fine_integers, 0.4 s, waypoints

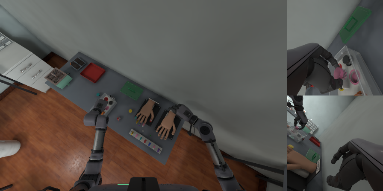R 381 -206 187, 45 38 -81, 50 65 58, 18, tips 15 24 124, 22 69 125, 5 44 74, -11 40 66, -27 37 60. L 435 324 104, 23 33 -92, -91 40 -9, 13, tips 15 -27 124, 22 -66 125, 5 -44 63, -12 -43 56, -28 -40 51. Base. Head 0 69. Camera 216 0 898, 36 0 -93, 0 -100 0
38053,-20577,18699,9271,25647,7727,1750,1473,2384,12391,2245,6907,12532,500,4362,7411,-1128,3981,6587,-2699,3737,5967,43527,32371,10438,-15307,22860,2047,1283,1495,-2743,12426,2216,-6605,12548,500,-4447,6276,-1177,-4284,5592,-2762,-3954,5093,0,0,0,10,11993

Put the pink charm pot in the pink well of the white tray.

38074,-20544,18705,9271,25643,7732,1737,1482,2382,12393,2227,6912,12530,500,4363,7422,-1149,3988,6556,-2701,3736,5976,43205,31935,8154,-15445,23008,1936,0,1808,-4137,12033,2117,-5212,12137,500,-4472,6262,-1170,-4309,5601,-2744,-3979,5072,-1,0,1,13,11983
